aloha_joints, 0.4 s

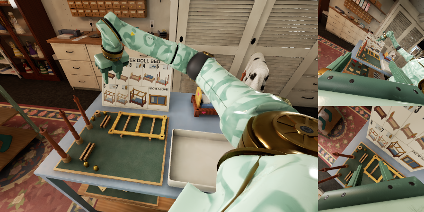R joints 92 47 -66 88 -148 111 4, 617 -310 274, 42 -3 -91, -8 -100 0, 45. L joints -3 51 55 111 -81 104 -55, 353 405 368, 49 -86 -14, -78 -51 36, 110. Torso joints 321. Base. Head -48 40. Camera 129 -63 546, 51 -57 -64, -74 -67 0
[-0.059, 0.898, 0.966, 1.942, -1.408, 1.811, -0.957, 1.00, 1.603, 0.822, -1.147, 1.532, -2.578, 1.939, 0.074, 0.41, 0.321, 0.000, 0.000, 0.000, -0.838, 0.697]

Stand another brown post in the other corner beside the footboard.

[-0.059, 0.898, 0.966, 1.941, -1.407, 1.812, -0.959, 1.00, 1.677, 0.544, -1.224, 1.229, -2.507, 1.819, -0.021, 0.41, 0.321, 0.000, 0.000, 0.000, -0.837, 0.697]
